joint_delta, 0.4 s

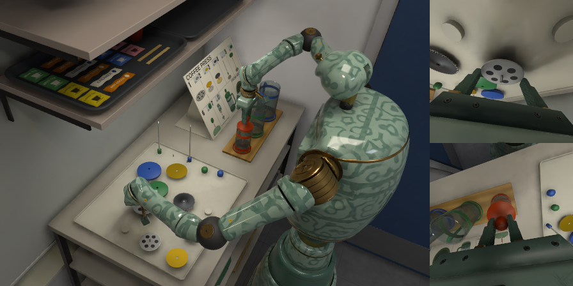R joints 111 45 -117 114 122 -86 92, 415 -208 181, -4 0 -100, 4 100 0, 25. L joints 51 37 -44 63 99 -80 -29, 590 283 45, 25 -43 -87, 86 50 0, 85. Torso joints 392. Base. Camera 5 1010 1165, 30 -68 -66, -89 -46 6

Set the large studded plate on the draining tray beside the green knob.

R502502500501501498500520 L461535471689448512665497 B500500500
